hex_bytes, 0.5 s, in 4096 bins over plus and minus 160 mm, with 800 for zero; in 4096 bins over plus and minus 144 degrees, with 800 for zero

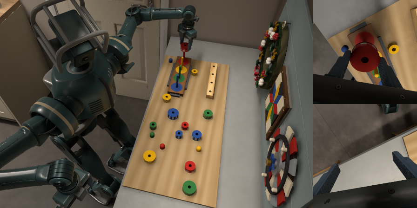R -257 881 300, 0 100 0, 47 0 88, 110. L 174 958 1221, -1 100 0, 60 0 -80, 57. Base. Camera 1121, 0 78 63, 100 0 0

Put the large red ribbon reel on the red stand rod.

8008008008008008000007FF7FDAE580080080091F800800800
